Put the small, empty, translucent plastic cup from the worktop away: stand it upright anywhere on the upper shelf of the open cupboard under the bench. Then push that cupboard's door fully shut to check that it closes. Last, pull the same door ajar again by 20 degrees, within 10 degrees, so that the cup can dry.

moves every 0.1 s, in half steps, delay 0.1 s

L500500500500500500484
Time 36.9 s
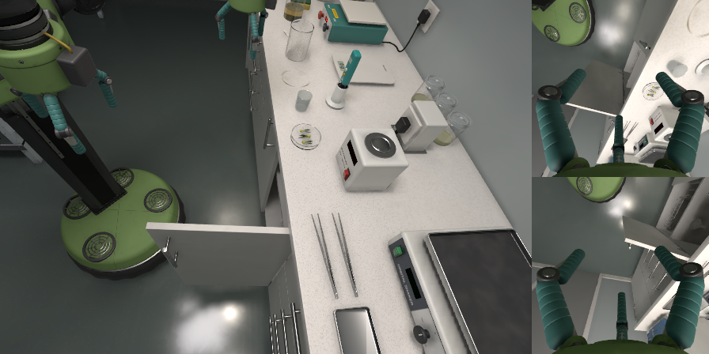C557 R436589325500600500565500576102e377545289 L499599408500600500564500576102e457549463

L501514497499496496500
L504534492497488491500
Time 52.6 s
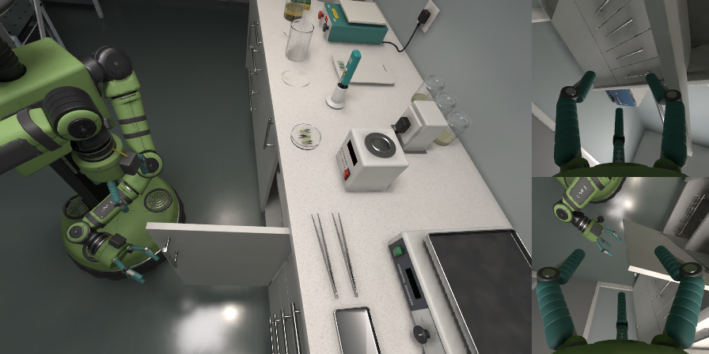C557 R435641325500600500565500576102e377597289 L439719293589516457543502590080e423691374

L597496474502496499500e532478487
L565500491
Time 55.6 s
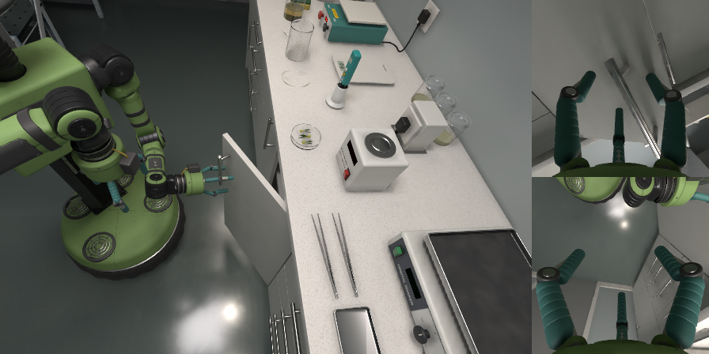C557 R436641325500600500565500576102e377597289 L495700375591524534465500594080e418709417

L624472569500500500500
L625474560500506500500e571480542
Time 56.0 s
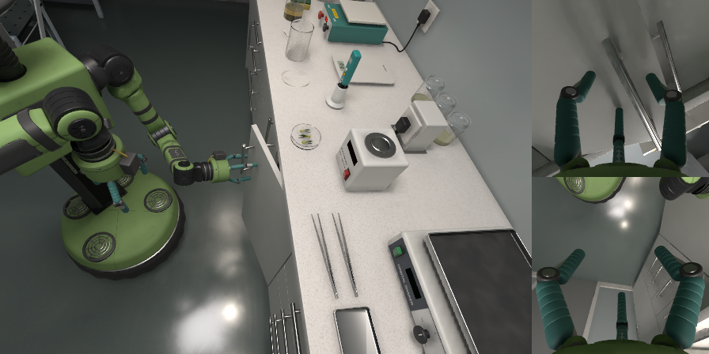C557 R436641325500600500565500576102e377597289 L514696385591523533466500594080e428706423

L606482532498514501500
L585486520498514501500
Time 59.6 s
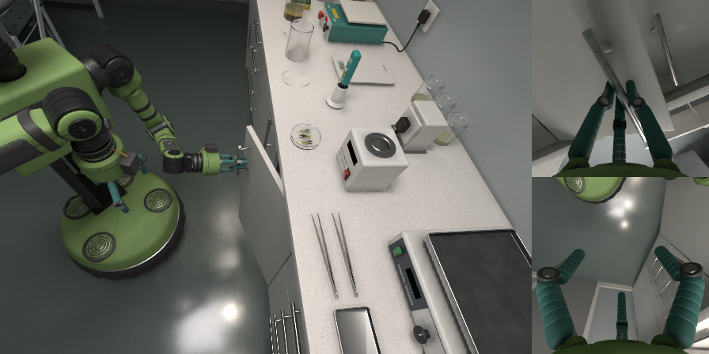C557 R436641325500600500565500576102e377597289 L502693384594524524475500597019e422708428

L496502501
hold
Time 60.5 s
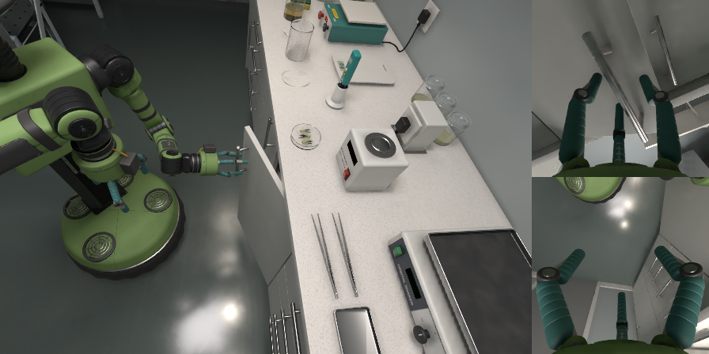C557 R436641325500600500565500576102e377597289 L501693384594524524475500597062e421708428

L489498497
L466494492
L439492488
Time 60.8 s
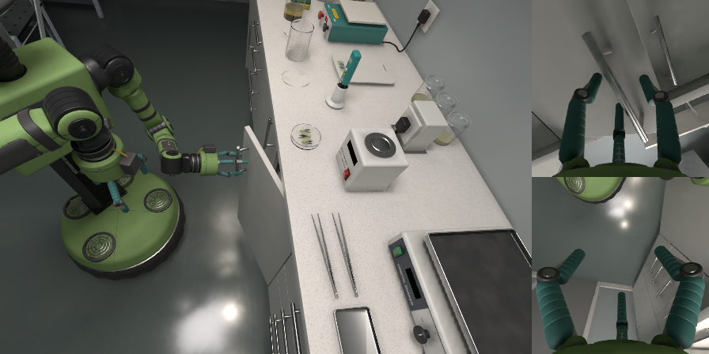C557 R436641325500600500565500576102e377597289 L501693384594524524475500597062e420708428

L418490487
L412496489
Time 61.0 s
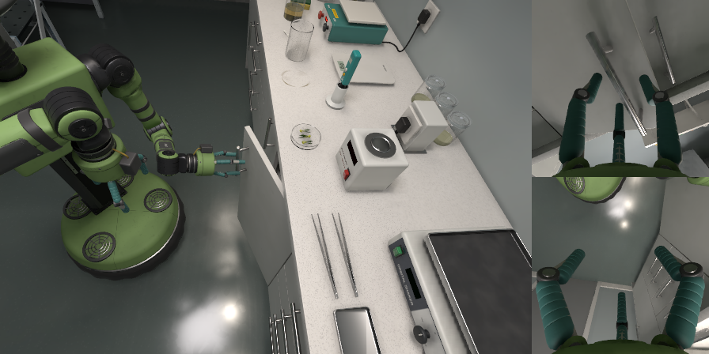C557 R436641325500600500565500576102e377597289 L496692383594524524475500597062e417709427

L420500493
L440502497e468504504
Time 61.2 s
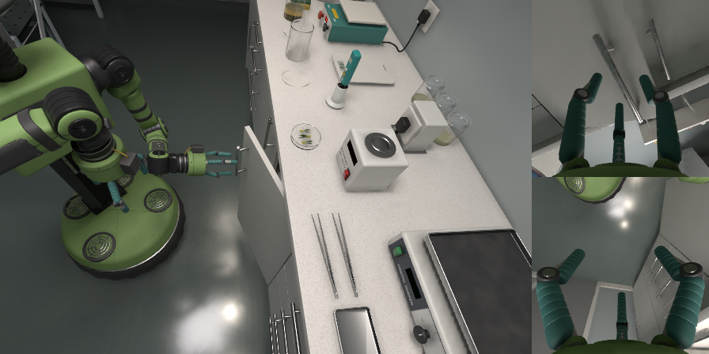C557 R435641325500600500565500576102e377597289 L489692382594524524475500597062e413709427

L464502499e484502503
hold
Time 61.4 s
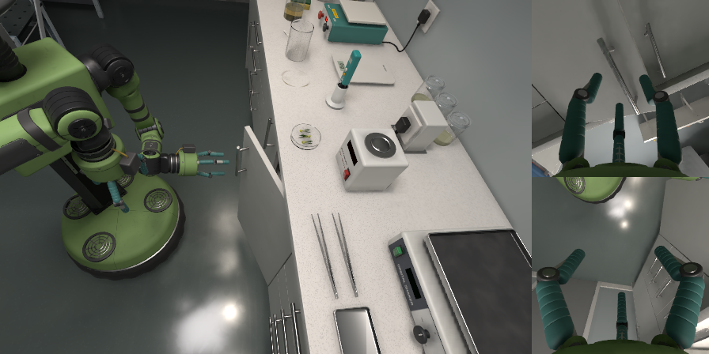C557 R435641325500600500565500576102e377597289 L484692381594524524475500597062e411710427

hold
hold
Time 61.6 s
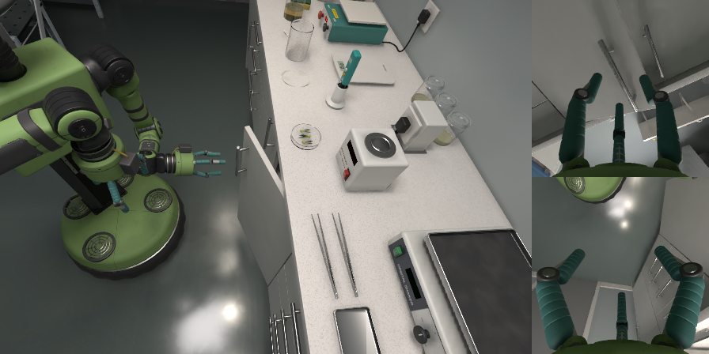C557 R436641325500600500565500576102e377597289 L483692381594524524475500597062e411710428

hold
hold
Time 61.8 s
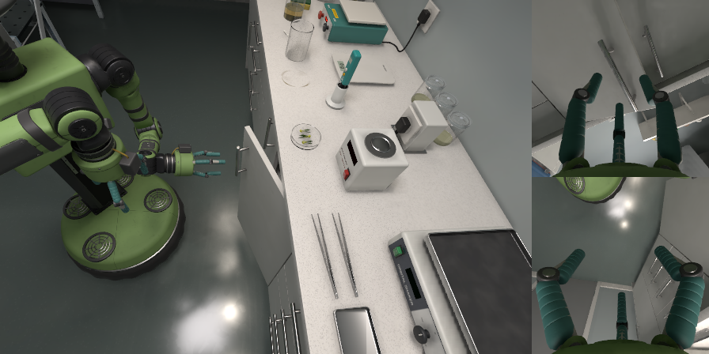C557 R436641325500600500565500576102e377597289 L482692381594524524475500597062e411710428

hold
hold
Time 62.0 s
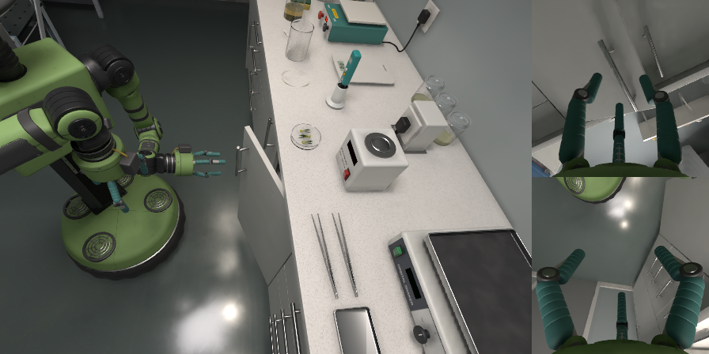C557 R436641325500600500565500576102e377597289 L482692381594524524475500597062e411710428

hold
hold
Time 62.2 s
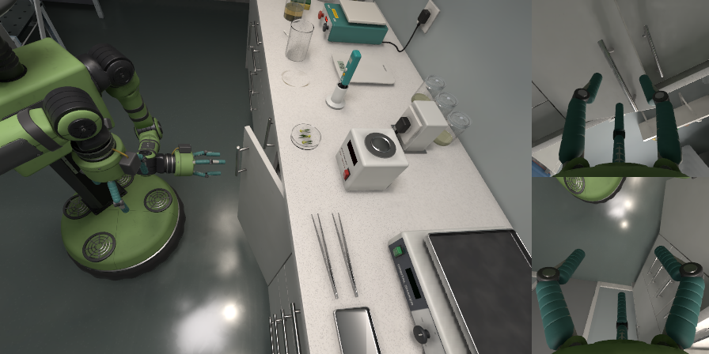C557 R436641325500600500565500576102e377597289 L483692381594524524475500597062e411710428

hold
hold
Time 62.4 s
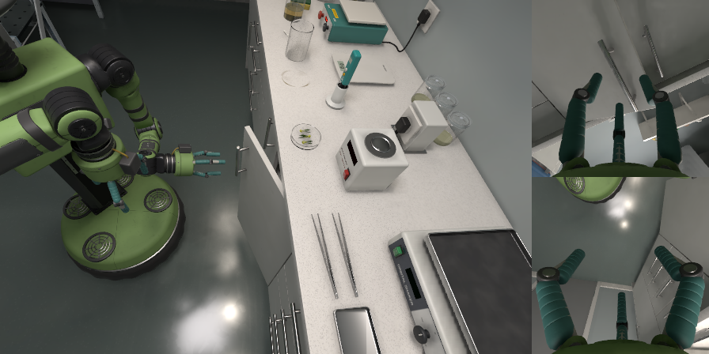C557 R436641325500600500565500576102e377597289 L483692381594524524475500597062e411710428

done
